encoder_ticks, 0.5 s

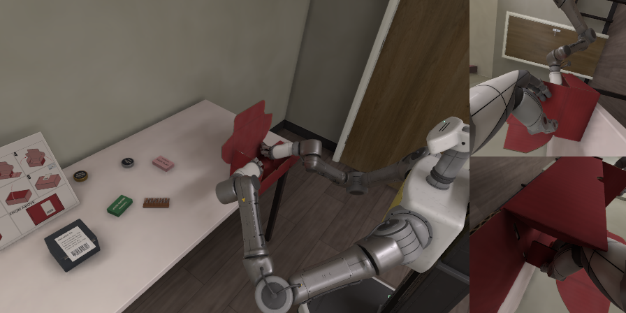R joints 29 18 -30 115 0 -60 -47, 716 -113 832, 89 -31 -33, 32 95 -3, 0, tips 17 42 134, 24 55 134, 9 55 135, -11 54 132. L joints 41 58 -21 109 120 -53 -81, 638 162 903, 52 -57 -64, 36 82 -43, 52, tips 13 -17 134, 25 -85 136, 7 -85 135, -12 -86 131. Torso joints 534. Base. Camera 182 1006 1748, 41 -66 -62, -81 -59 9
2383,2257,1705,3353,2046,1361,1510,0,17,42,134,24,55,134,9,55,135,-11,54,132,2510,2712,1813,3293,3410,1451,1126,52,13,-17,134,25,-85,136,7,-85,135,-12,-86,131,534,0,0,2048

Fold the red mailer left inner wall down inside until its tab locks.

2372,2255,1704,3337,2037,1385,1509,0,23,84,110,20,33,122,5,42,128,-11,47,128,2572,2621,1757,3168,3456,1387,1129,51,13,-17,134,25,-85,136,6,-85,136,-12,-86,131,534,0,0,2048
